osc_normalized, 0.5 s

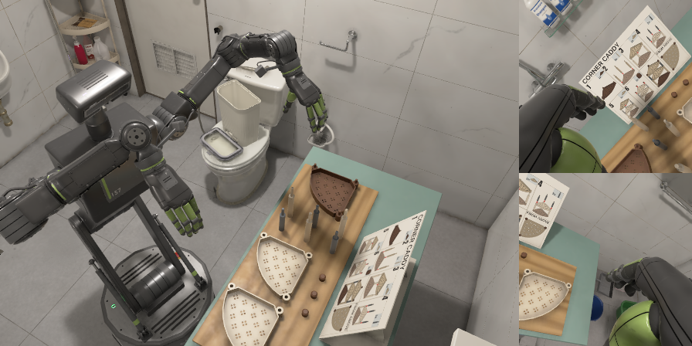R 427 -21 492, 0 0 -100, 100 0 0, 96, tips 15 -12 123, 21 106 124, 4 106 125, -13 107 122, -28 104 102. L 407 442 486, 0 0 -100, -100 0 0, 96, tips 15 12 123, 21 -106 124, 4 -106 125, -13 -107 122, -28 -104 102. Base. Camera 992 -341 1338, -46 48 -75, 72 70 0

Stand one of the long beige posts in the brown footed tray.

[0.000, 0.000, -0.001, 0.000, 0.000, 0.000, -1.00, 0.000, 0.000, 0.000, 0.000, 0.000, 0.000, 0.000, 0.000, 0.000, 0.000, 0.000, 0.000, 0.000, 0.000, 0.000, 0.019, 0.097, -0.408, -0.007, -0.112, 0.090, -0.54, 0.001, -0.099, 0.008, -0.001, 0.107, 0.009, 0.000, 0.099, 0.000, 0.000, 0.101, 0.001, 0.003, 0.076, 0.034, 0.000, 0.000, 0.000]
